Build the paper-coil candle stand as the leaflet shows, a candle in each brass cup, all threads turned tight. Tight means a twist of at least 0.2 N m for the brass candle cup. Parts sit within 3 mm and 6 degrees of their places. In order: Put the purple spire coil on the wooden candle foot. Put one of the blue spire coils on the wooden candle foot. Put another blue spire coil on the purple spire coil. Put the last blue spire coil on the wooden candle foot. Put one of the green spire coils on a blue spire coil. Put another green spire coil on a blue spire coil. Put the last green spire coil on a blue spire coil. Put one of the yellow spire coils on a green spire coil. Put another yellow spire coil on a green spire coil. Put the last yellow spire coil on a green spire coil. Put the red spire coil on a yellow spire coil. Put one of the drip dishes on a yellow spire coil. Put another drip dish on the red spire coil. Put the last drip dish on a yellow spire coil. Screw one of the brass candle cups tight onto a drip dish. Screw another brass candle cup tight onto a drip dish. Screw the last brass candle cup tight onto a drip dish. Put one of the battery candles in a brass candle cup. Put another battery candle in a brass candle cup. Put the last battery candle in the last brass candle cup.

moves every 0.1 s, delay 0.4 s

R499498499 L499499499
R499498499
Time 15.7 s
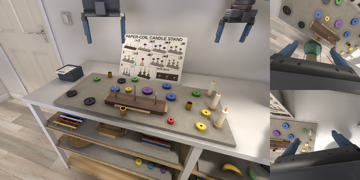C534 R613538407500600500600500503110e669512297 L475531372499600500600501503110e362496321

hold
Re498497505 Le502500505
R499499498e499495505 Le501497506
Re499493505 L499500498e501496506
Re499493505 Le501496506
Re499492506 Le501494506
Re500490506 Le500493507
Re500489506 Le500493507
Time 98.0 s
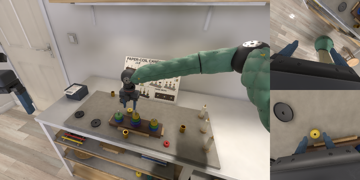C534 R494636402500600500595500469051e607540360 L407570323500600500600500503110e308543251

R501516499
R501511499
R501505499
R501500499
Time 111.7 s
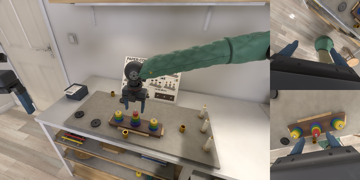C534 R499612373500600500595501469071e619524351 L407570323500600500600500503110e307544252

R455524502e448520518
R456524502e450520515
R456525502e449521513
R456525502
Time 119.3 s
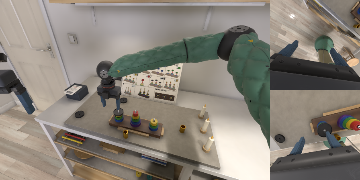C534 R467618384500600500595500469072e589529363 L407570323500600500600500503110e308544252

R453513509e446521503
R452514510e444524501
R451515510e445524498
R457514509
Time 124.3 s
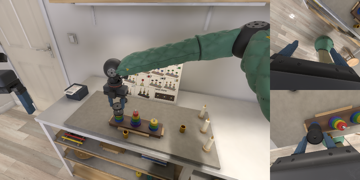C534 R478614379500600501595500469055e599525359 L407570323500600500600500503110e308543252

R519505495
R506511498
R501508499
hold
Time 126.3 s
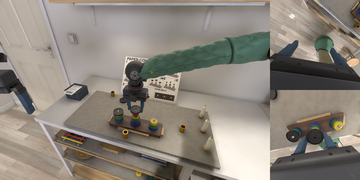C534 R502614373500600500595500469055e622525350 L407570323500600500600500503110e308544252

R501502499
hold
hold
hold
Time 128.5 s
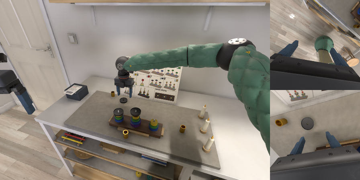C534 R484627422500600499595500469072e593540364 L407570323500600500600500503110e308543252

hold
hold
hold
R502506498
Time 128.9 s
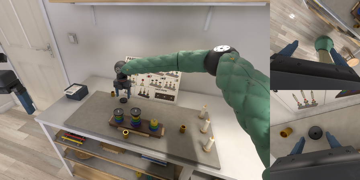C534 R481637430500600500595500469072e586546365 L408570322500600500600500503110e308543251

R503513498
R503513498
R502508499
R501504499
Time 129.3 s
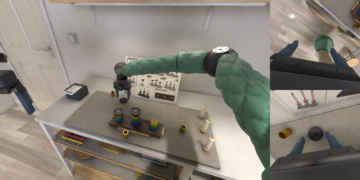C534 R481638430500600500595500469072e586547366 L407570322500600500600500503110e308543251

hold
hold
R501499498500500500460
R501499499500500500460
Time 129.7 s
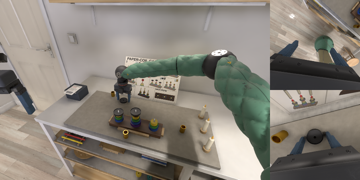C534 R482643430500600500595500469072e586550366 L407570322500600500600500503110e308543251

R501499499500500500460
R501498499500500500460
R501498499500500500490
R501498499500500500490
R501498499500500500490
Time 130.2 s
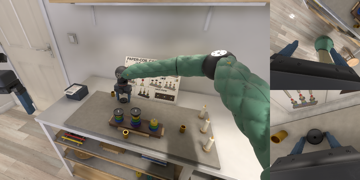C534 R482644430500600500595500469062e586550366 L407570322500600500600500503110e308543251

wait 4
R503487496
R506476492
R514470481
R522470468
R527472462e531481490
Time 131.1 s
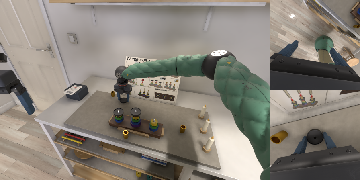C534 R482643430500600500595500469055e586550366 L407570322500600500600500503110e308543251

R528475461e531480488
R528476460e532484487
R528476460
R528476461
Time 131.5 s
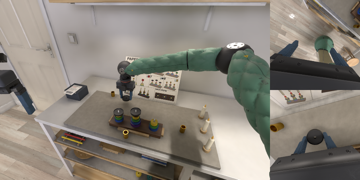C534 R489631420500600501595500469055e596543363 L408570322500600500600500503110e308543251

R529477460
R529476459e531487482
R528476460e530487481
R529477459e530489480
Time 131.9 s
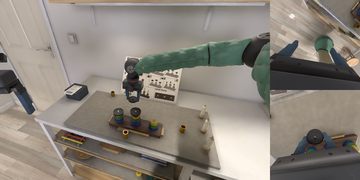C534 R499622405500600501595501469055e612533356 L407570323500600500600500503110e308544251

R529481459e530492479
R530489458e531497479
R529500460e529504481
R523516470e519510489
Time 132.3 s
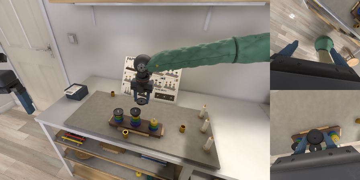C534 R512611386500600501595501469055e627527347 L407570323500600500600500503110e307544252

R514529481
R506527491
R502519497
R500508499
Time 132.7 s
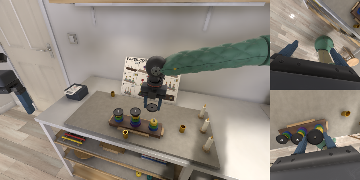C534 R524609369500600500595500469055e641524337 L407570323500600500600500503110e307544252

hold
R501499498
hold
hold
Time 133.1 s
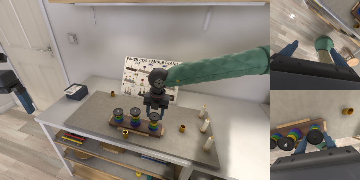C534 R526619365500600500595500469055e644530336 L407570323500600500600500503110e307544251

hold
R501500500
R501502500
R501502499
R501502499
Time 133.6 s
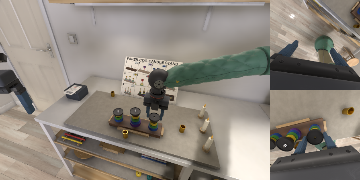C534 R526620365500600500595500469055e644530337 L407570323500600500600500503110e307544252

R501502499
R501502499
R501501499
hold
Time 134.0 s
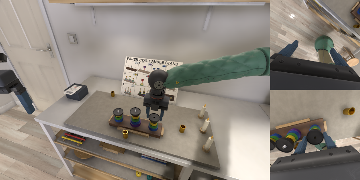C534 R526621365500600500595500469055e644531337 L407570323500600500600500503110e307544252

hold
hold
R501503499
R501507499
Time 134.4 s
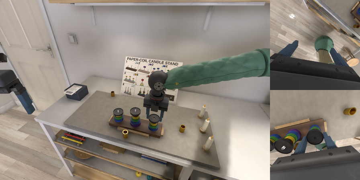C534 R526622365500600500595500469055e644532337 L407570323500600500600500503110e307544252

R501507499
R501505499500500500517e495501504
hold
hold
hold
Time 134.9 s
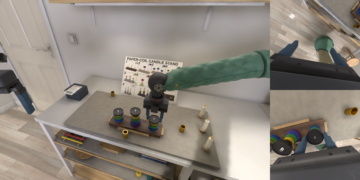C534 R526624366500600500595500469055e644533338 L407570323500600500600500503110e307544252

hold
hold
R502488499
R506477499
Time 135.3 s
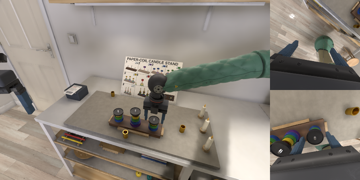C534 R526625365500600500595500469072e643532338 L407570323500600500600500503110e307544252

R522477498
R539485497500500500471e532501473
R548496498e537506468
R551506498e535512468
R552512498e534516467
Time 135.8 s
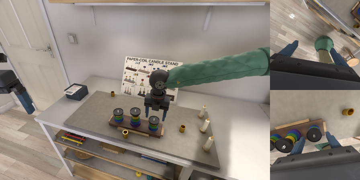C534 R528619365500600500595500469072e645530336 L407570323500600500600500503110e307544251

R548513498e530515468
R542518498e524515473
R531521498
R517520499
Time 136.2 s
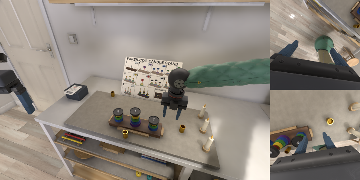C534 R548619365499600500595500469043e661533321 L407570323500600500600500503110e307544252

R507516499
R501507499
hold
R500499499
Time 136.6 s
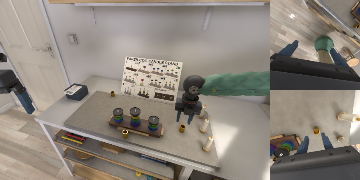C534 R564628364500600500595500469043e672539309 L407570323500600500600500503110e307544252

hold
R501500499
R501506499
R500513499
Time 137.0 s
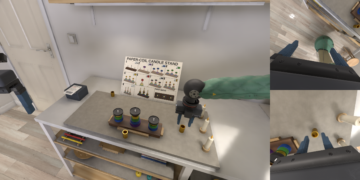C534 R565631364500600500595500469043e673541308 L407570323500600500600500503110e307544252

R500516499
R501516499e496504507
R501513499
R500507499
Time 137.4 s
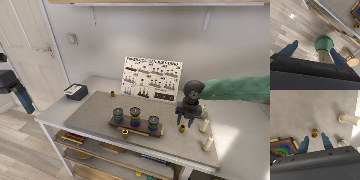C534 R565633364500600500595500469043e673542308 L407570323500600500600500503110e307544252

R501503499
hold
hold
R500498499501500500460
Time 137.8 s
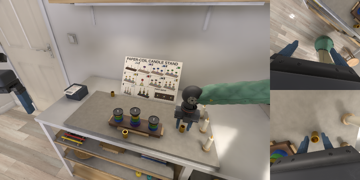C534 R565639364500600500595500469043e672544310 L407570323500600500600500503110e307544252

R500499499501500500460
R501499499500500500460
R501499499500500500473
hold
hold
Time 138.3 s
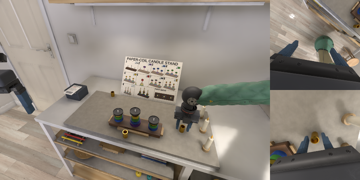C534 R565640364500600500595500469043e672544310 L407570323500600500600500503110e307544252

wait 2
R500489499
R497478499
R489468500
R480463500e487482514
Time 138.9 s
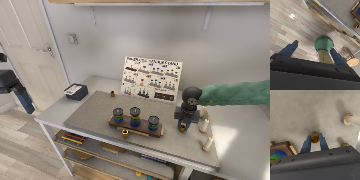C534 R565640364500600500595500469026e672544310 L407570323500600500600500503110e307544252

R471465500e480480522
R463470501e475482528
R460477501e471485531
R458479501e468485532
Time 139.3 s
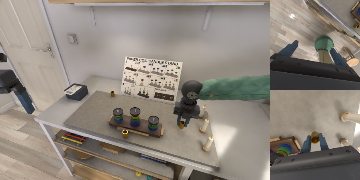C534 R561631364500600500595500469026e671542310 L407570323500600500600500503110e307544252

R458481500e465485532
R459483499e465487530
R465490499e468493526
R472497500e475497521
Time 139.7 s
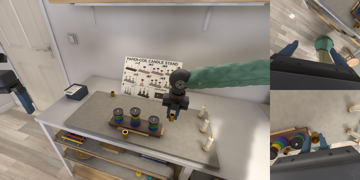C534 R545619365501600500595500469026e662533321 L407570323500600500600500503110e307544252

R486504500
R497508499
R501506498
hold
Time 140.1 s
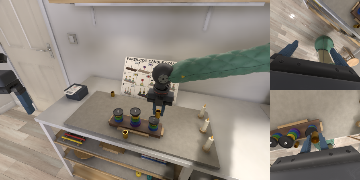C534 R528613365501600500595499469026e648527333 L407570323500600500600500503110e307544252

R501499499
hold
hold
R501500499
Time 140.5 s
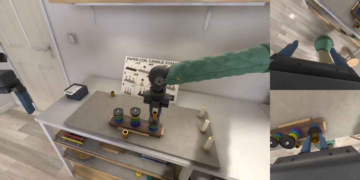C534 R526616365500600500595500469026e644528336 L407570323500600500600500503110e307544252

R501502499
R501502499
R500502499
R500502499
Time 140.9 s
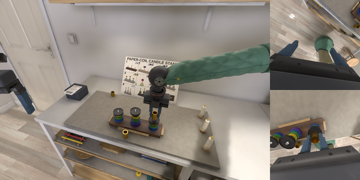C534 R526617365500600500595500469026e644528336 L407570323500600500600500503110e307544252

R501503499
hold
R501500499
hold
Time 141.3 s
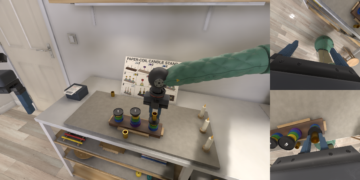C534 R526618365500600500595500469026e644529336 L407570323500600500600500503110e307544252

hold
R501500499500522500500e496500503
R501500499500544500500
R501500499500551500500e495498503
R501500499500552501500
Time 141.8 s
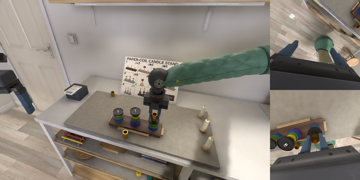C534 R526619366500600500595500469026e644530337 L407570323500600500600500503110e307544252

R501500499500552501500e495497502
R502500499500551500500
R501500499500551500500e497497502
R501500499500553500500
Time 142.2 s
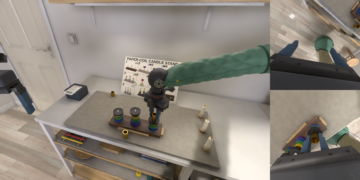C534 R526619366500600500560500420026e643528337 L407570323500600500600500503110e307544252

R501500499500551500500e497496502
R501500499500552500500
R501500499500551500500e496496502
R501500499500552501500
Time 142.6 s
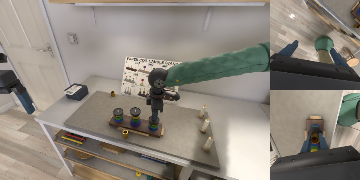C534 R526619366500600500485500401026e643526337 L407570323500600500600500503110e307544252

R501500499500552500500e497496502
R501499499500552500500
R501499499500551500500e496495502
R501499499500551500500
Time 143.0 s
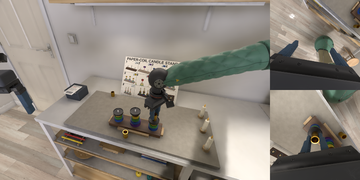C534 R526619366500600500420500440026e642524336 L407570323500600500600500503110e307544252

R501499499500552500500e495495502
R501499499500552500500
R501499499500553500500e495493502
R501499499500552500500
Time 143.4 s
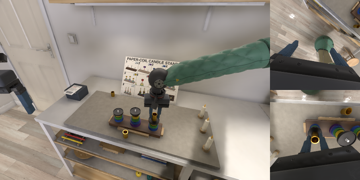C534 R526619366500600500401500515026e641521336 L407570323500600500600500503110e307544252

R501499499500551500500e495494502
R501499499500548500500
R501499499500529500500
R501499499500511500500
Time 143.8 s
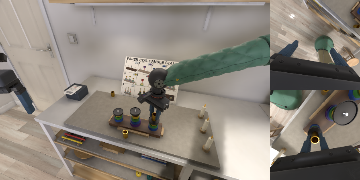C534 R526619366500600500434500575026e640518336 L407570323500600500600500503110e307544252

hold
hold
R501499499500500500513
hold
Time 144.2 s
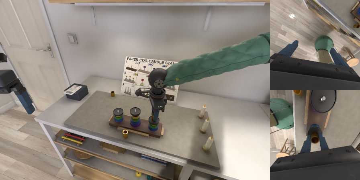C534 R526619366500600500492500600026e639516336 L407570323500600500600500503110e307544252

hold
hold
R501499499500496500500
R501499499500476500500e499504503
R501499499500456501500
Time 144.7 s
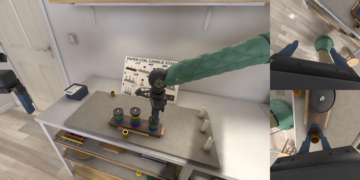C534 R526619365500600500493500600039e639516335 L407570323500600500600500503110e307544252

R501499499500447501500e501509503
R501499499500446500500
R501499499501444500500
R501499499501446500500e500509503
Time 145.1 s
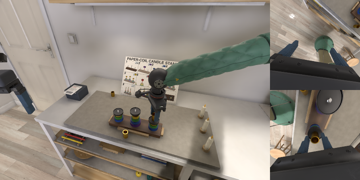C534 R526619365500600500469500595039e639516336 L407570323500600500600500503110e307544252

R501499499500445500500
R501499499500445500500e498508504
R501499499500445501500
R501499499500445501500e500508503
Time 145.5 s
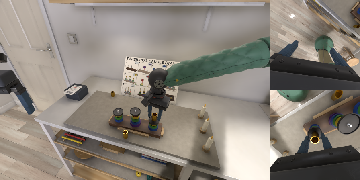C534 R526619366500600500409500541039e641520336 L407570323500600500600500503110e307544252

R501499499500446500500
R501499499501446500500e499507503
R501499499501445500500
R501499499500444500500e500508503
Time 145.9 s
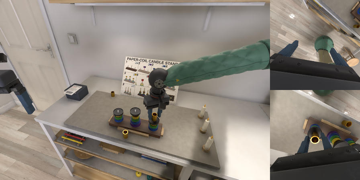C534 R526619365499600500409499459039e642523336 L407570323500600500600500503110e307544252

R501499499500444500500
R501499499500445500500e499507503
R501499499500446500500
R501498499500445500500e499506503
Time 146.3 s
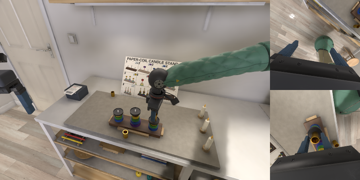C534 R526619365500600500468500405039e643525336 L407570323500600500600500503110e307544252

R501499499500444500500
R501499499500445500500e499506503
R501499499500446500500
R501498499500445500500e499505502
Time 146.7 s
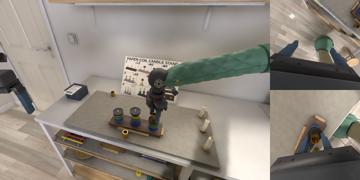C534 R526619366500600500549500413039e643528337 L407570323500600500600500503110e307544252

R501499499500446500500
R500499499500445500500e498505503
R501499499500445500500
R501499499500445500500e498505503
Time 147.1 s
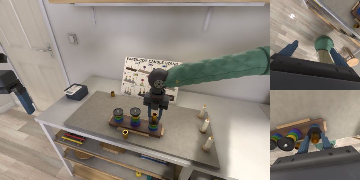C534 R526619365500600500598500478039e644530337 L407570323500600500600500503110e307544252

R501499499500446500500
R501499499500450500500e498505503
R501499499500469500500
hold
